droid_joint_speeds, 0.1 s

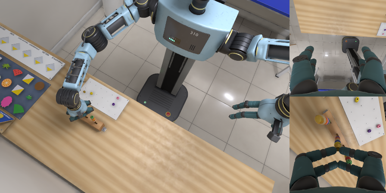R joints 69 32 -59 57 64 -96 -129, 602 -283 172, 0 0 -100, -85 53 0, 4, tips 19 -10 109, 19 10 109, -19 6 108, -19 -7 108. L joints 164 53 -137 89 128 -110 116, 404 341 518, 0 0 -100, 0 -100 0, 112, tips 19 66 131, 19 -66 131, -19 -66 131, -19 66 131. Torso joints 770. Base. Camera 716 68 1078, -36 -12 -93, -47 88 6

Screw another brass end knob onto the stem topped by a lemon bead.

[0.03, -0.06, 0.07, -0.23, -0.06, 0.00, 1.93, 1.00, 0.000, 0.012, -0.008, 0.000, -0.013, -0.008, 0.000, 0.000, 0.000, 0.000, 0.000, 0.000, 0.00, 0.00, 0.00, 0.00, 0.00, 0.00, 0.00, 0.00, 0.000, 0.000, 0.000, 0.000, 0.000, 0.000, 0.000, 0.000, 0.000, 0.000, 0.000, 0.000, 0.000, 0.000, 0.000, 0.00]
